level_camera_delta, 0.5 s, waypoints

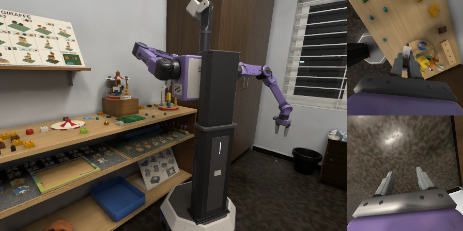R 868 469 1356, 0 100 0, -48 0 88, 60. L -46 126 1482, -23 97 -5, -17 1 99, 18. Base. Camera 1120, 1 24 97, 100 -3 0

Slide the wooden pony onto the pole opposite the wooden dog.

R500500500 L525530531500513507482 B500500500
